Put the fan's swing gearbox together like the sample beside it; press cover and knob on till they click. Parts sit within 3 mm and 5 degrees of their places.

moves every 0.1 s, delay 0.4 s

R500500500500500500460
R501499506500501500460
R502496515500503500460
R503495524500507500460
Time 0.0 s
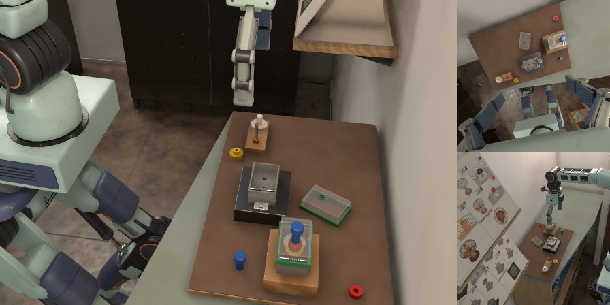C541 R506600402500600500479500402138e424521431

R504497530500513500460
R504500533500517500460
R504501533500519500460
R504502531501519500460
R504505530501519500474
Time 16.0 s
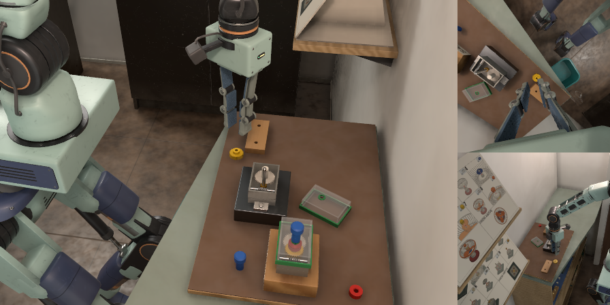C541 R501644430500600499427500568023e429522433

hold
hold
hold
R500505500
R501511500500501500500
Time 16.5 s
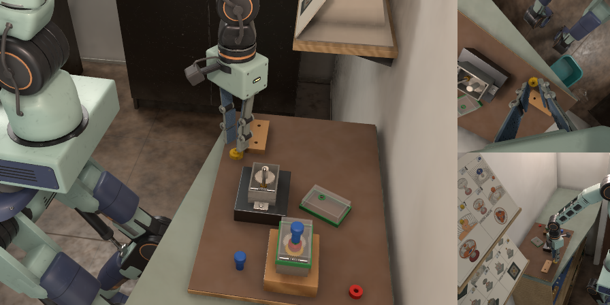C541 R500654432500600500431500573023e437524432

R501512500
R500509500
hold
hold
hold
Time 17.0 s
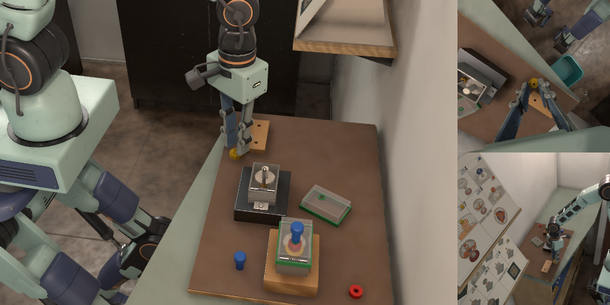C541 R500657432500600500432500573023e438524431

R500500501500500500486
hold
R500500500
hold
hold
R500500500500500500494
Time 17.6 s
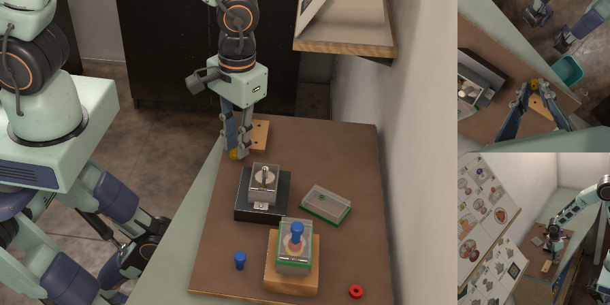C541 R500658432500600500432500573023e440525431

R500495500
R500485500500499500500
R501474497500494500500
R502466493500487500500
R504463488500483500500
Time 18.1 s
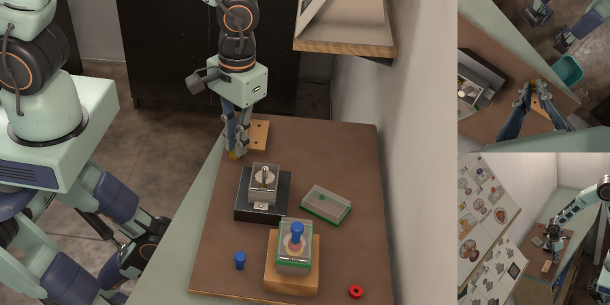C541 R500658432500600500432500573013e440525431

R506465482500482501500
R509470475500481501500
R511478469500481500500
R512485464499480500500
R512491462499481500500
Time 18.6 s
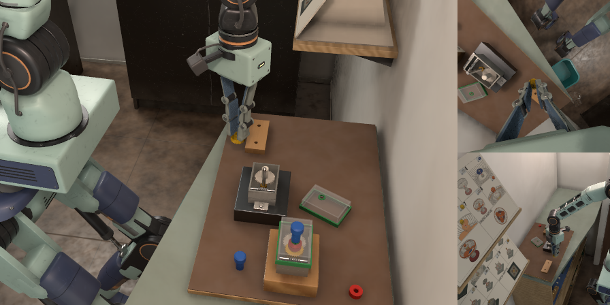C541 R501644429500600500421500561013e431522432

R513496463499483500500
R512499465500487500500
R510502471500492500500
R507504480
R503504490
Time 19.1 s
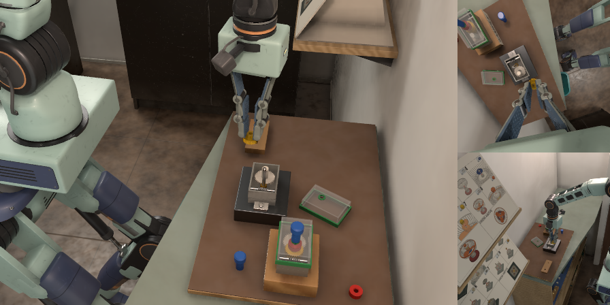C541 R507633412500600500404500529013e431523429

R501502497499500499500
hold
hold
hold
R501504500
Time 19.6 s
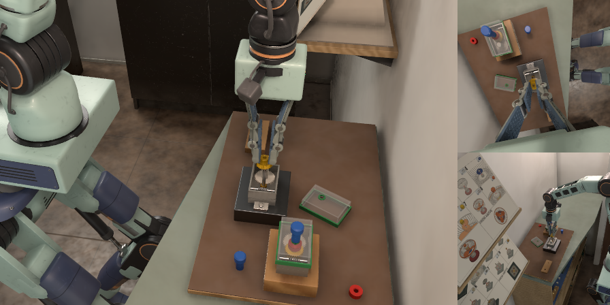C541 R512634399499600500401499516013e438525424

R501508500
R501513500
R500515500
R500517500
R500518500
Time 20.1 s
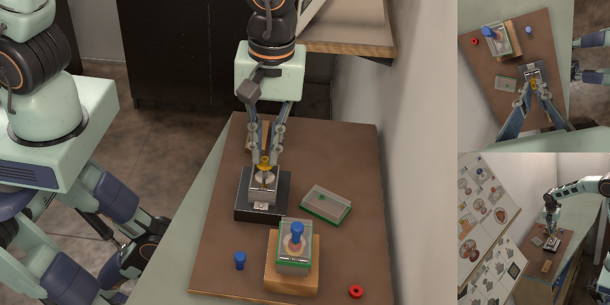C541 R512635399500600500401500516013e438525424

R500515500
R500511500
R500505500
R500502500
hold
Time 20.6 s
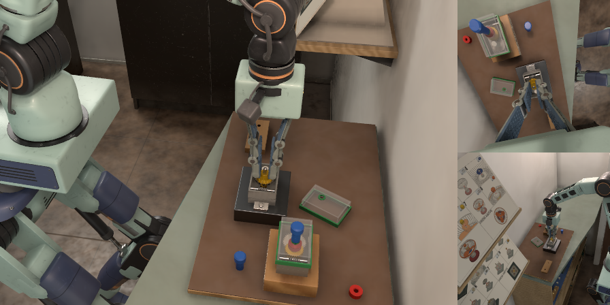C541 R512643399500600500401500516013e442526423

hold
R500501500500500500516
hold
hold
hold
hold
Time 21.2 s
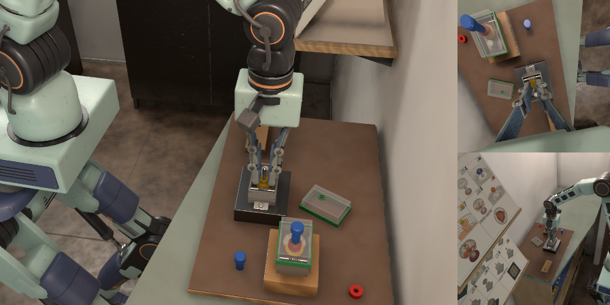C541 R512646399500600500401500516013e443527422

R500500500
R500495500
R500486500
R501474499
R501464498500499500500
